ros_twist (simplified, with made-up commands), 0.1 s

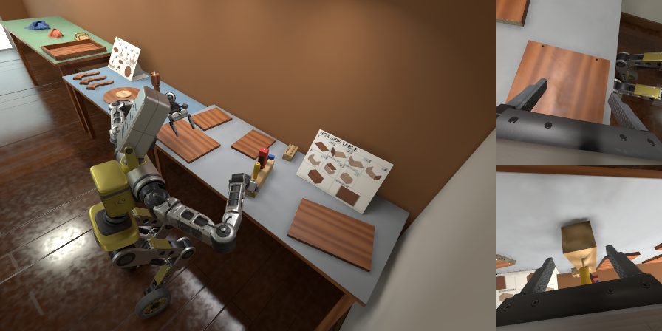R 496 -227 838, 57 31 -76, -47 88 0, 92. L 422 329 866, 12 -57 -81, -98 -21 0, 110. Base. Camera -114 -899 1780, 49 56 -66, 80 -59 9

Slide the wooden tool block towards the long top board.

right_twist: {linear: {x: 0.038, y: 0.024, z: -0.050}, angular: {x: 0.00, y: 0.00, z: 0.00}}
right_gripper: {position: 0.092}
left_twist: {linear: {x: 0.000, y: 0.000, z: 0.000}, angular: {x: 0.00, y: 0.00, z: 0.00}}
left_gripper: {position: 0.110}
cmd_vel: {linear: {x: 0.000, y: 0.000}, angular: {z: 0.00}}
